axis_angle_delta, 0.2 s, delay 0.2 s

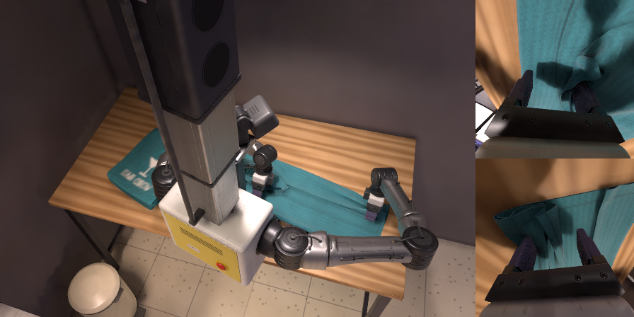R 458 -379 31, -26 -4 -97, -96 -13 26, 70. L 320 41 38, -30 -4 -95, 95 12 -30, 70. Base. Camera -456 -444 1450, 49 37 -79, 53 -84 -6

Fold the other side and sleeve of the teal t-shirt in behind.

right position: -0.1 -0.2 0.0; rotation: -0.44 0.89 -0.13 0.1
left position: -0.1 0.1 0.0; rotation: 0.57 0.81 0.16 0.1
base: 0.0 0.0 0.0
